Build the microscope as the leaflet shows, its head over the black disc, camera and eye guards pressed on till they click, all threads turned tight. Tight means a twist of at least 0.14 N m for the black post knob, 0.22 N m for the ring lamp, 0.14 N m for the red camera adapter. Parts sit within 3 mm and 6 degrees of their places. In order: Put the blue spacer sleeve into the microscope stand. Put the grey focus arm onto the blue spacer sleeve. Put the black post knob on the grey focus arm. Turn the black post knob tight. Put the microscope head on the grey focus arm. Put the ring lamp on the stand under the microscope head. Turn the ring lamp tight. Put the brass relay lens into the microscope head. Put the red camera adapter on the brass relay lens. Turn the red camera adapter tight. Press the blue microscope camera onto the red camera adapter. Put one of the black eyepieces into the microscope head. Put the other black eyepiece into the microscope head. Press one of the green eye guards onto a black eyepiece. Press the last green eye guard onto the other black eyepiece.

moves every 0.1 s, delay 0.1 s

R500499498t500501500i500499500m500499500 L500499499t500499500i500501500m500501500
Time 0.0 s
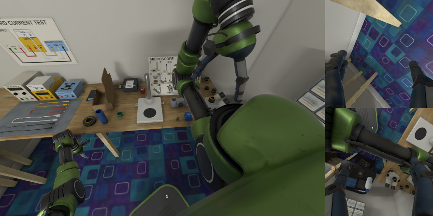C548 R539547320500600500441500581126t500425646i512574647m488574647e525571364 L353702336472588539552548429126t500575645i512426647m488426647e410631258

Rt500509500i500491500m500491500 L502499494t500491500i500509500m500509500
Rt500512500i500488500m500488500 L505498485t500488500i500512500m500512500
R500500499t500511499i500489499m500489499 L508497473t500489500i500511500m500511500
Rt500510499i500490499m500490499 L511495461t500489500i500511500m500511500
Rt500511500i500489500m500489500 L513495454t500489500i500511500m500511500
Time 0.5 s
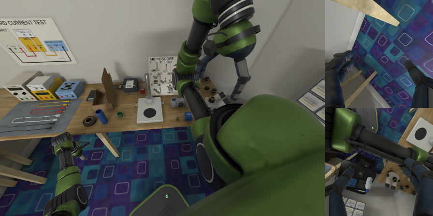C548 R539547320500600499441501581102t500440645i512559647m488559647e525571364 L355701328472588539552548429103t500561646i512441647m488441647e414638250

Rt500512500i500488500m500488500 L514495452t500489500i500511500m500511500
Rt500512500i500488500m500488500 L512496459t500489500i500511500m500511500
Rt500512500i500488500m500488500 L509497470t500489500i500511500m500511500
Rt500512500i500488500m500488500 L505498483t500496500i500503500m500503500
Rt500506500i500496500m500496500 L502499492t500484498i500512499m500512499
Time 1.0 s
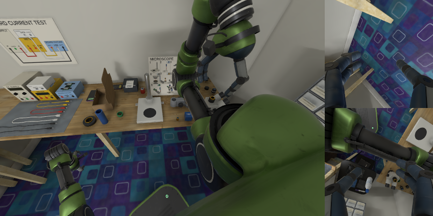C548 R539547320500600500441501581065t500458646i512541647m488541647e525571364 L360699313472588539552548429072t500545646i512456647m488456647e422647237

Rt500517497i500487498m500487498 Lt500497500i500503500m500503500
Rt500505500i500496500m500496500 Lt500484497i500514498m500514498
Rt500516497i500487498m500487498 Lt500505500i500498500m500498500
Rt500494501i500503501m500503501
hold
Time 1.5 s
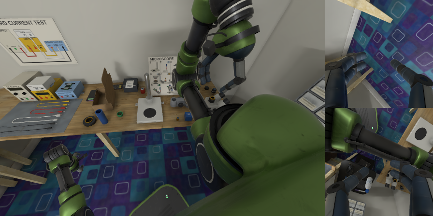C548 R539547320500600500441501581040t500472644i512529646m488529646e525571364 L360699312472588539552548429060t500539645i512462646m488462646e422648237

R501499498
R501499497
Li500499500m500499500
hold
hold
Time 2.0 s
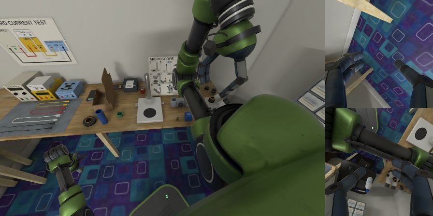C548 R539547320500600500441500581055t500463645i512535647m488535647e525571364 L360699312472588538552548429066t500542645i512459646m488459646e422648237

hold
R500497499 L500497499
R500493498e498495500 L500493499e500493501
R500488498e498490500 L500488499e500488501
R500483498e498485499 L500483499e500482501
R500480499e498482500 L501480499e500479501
R500475499e498477500 L501475499e499476501
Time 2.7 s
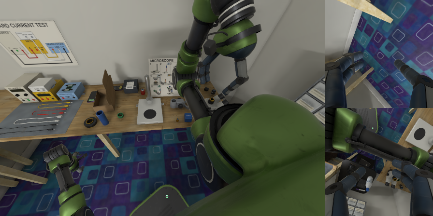C548 R539546320500600500441500581055t500463645i512535647m488535647e525570364 L360699312472588539552548429066t500542645i512459646m488459646e422648237

R500471499e498473500 L500471499e499475501
R500470498e498472500 L500470499e499475501
R500471498e498473500 L500471499e499475501
R500474498e499475500 L500474500e499475501
R501475499e499477500 L500475500e499475501
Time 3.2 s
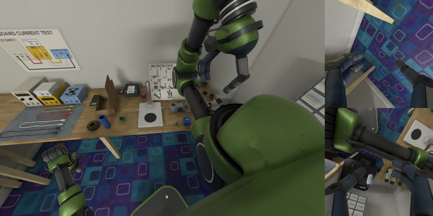C548 R539545320500600500441500581055t500463645i512535647m488535647e525569364 L360697312472588539552548429066t500542645i512459646m488459646e422648237

R501477499e499478500 L500476500e499475501
R500476499e498478500 L500475499e499475501
R500476498e498478500 L500476499e499475501
R500474498e498476500 L500475499e499475501
R500475498e498477500 L500476499e499475501
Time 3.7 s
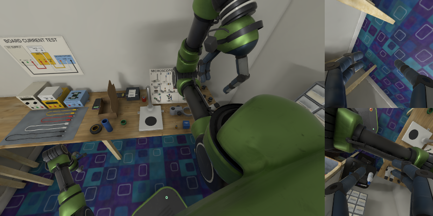C548 R539545320500600500441500581055t500463645i512535647m488535647e525569364 L360697312472588538552548429066t500542645i512459646m488459646e422648237

R500476498e498478500 L500476499e500475501
R500475499e498477500 L500475499e499475501
R500475499e498477500 L501475499e499475501
R501475499e499477500 L501475499e499475501
R501476498e499478500 L501476499e499475501
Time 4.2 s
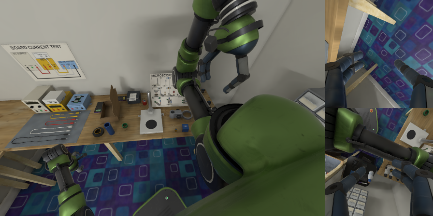C548 R539545320500600500441501581055t500463645i512535647m488535647e525569364 L360697312472588538552548429066t500542645i512459646m488459646e422648237

R501475498e498477500 L500475499e499475501
R500475498e498477500 L500475499e499475501
R500476498e498478500 L500475499e499475501
R500475498e498477500 L500475499e499475501
R500475498e498477500 L500475499e499475501
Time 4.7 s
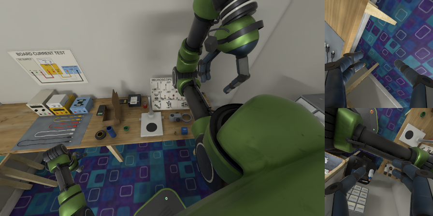C548 R539545319500600500441500581055t500463645i512535647m488535647e525569364 L360697312472588538552548429066t500542645i512459646m488459646e422648237

R500475499e498478500 L500476499e499475501
R500476499e498478500 L500476499e499475501
R500475499e498477500 L500475499e499475501
R500476498e498477500 L500475499e499475501
R500476498e498477500 L500475499e499475501
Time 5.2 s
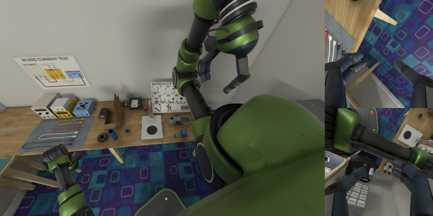C548 R539545320500600500441500581055t500463645i512535647m488535647e525569364 L360697312472588538552548429066t500542645i512459646m488459646e422648237

R500475498e498477500 L500475499e499475501
R501475498e498477500 L500475499e499475501
R501475498e498477500 L500475499e499475501
R500477498e498479500 L500477499e499475501
R500480498e498482499 L500480499e499475501
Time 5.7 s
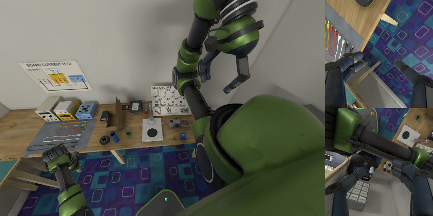C548 R539545319500600500441500581055t500463645i512535647m488535647e525569364 L360697312472588539552548429066t500542645i512459646m488459646e422648237

R500484498e498486499 L500484499e500477501
R500489498 L501488499e500484501
R500494499
R500497499
hold
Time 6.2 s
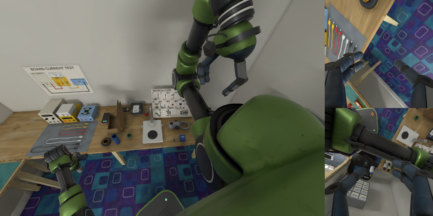C548 R539547320500600500441501581055t500463645i512535647m488535647e525571364 L360699312472588538552548429066t500542645i512459646m488459646e422648237

hold
hold
L503499503500506502500
L508499510500512504500
L516499519499521507500
L522498527498528509500
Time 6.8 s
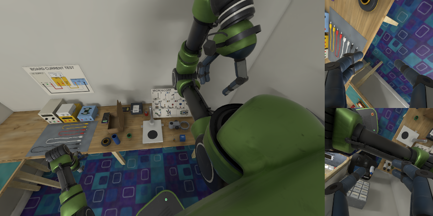C548 R539547320500600500441500581055t500463645i512535647m488535647e525571364 L362699315473587541544549425066t500542645i512459646m488459646e424648237

L527497532496534510500
L530496534493536510500
L532495534492536510500
L532494533491536510500
L531494533491535511500
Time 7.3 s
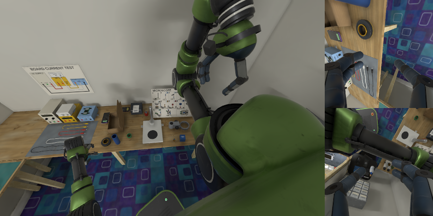C548 R539547320500600500441501581055t500463645i512535647m488535647e525571364 L374698329483588545492544411066t500542645i512459646m488459646e427646245

L531494532491535511500
L531494532492535512500
L532494531492535512500
L532493531491535513500
L533493530491534514500
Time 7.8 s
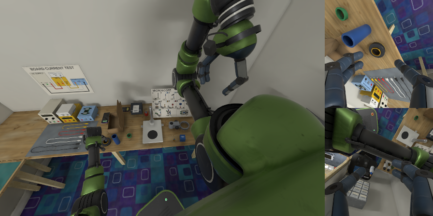C548 R539547319500600500441500581055t500463645i512535647m488535647e525571364 L389696344490591539438526426066t500542645i512459646m488459646e433642254

L531492529492532514500
L529493526493530514500
L522494521494524511500
L515496513496516508500
L508497506498508504500
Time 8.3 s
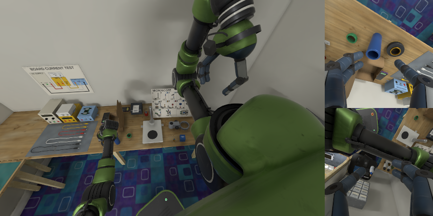C548 R539547319500600500441500581055t500463645i512535647m488535647e524570364 L401693356488594532409502460066t500542645i512459646m488459646e439639260

hold
L500499499
hold
hold
hold
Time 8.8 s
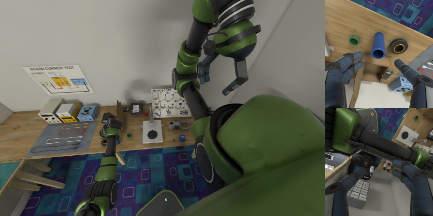C548 R539547319500600500441500581055t500463645i512535647m488535647e525570364 L403693358487594532407500464066t500542645i512459646m488459646e439639260

hold
L500498497
hold
hold
hold
L499509502
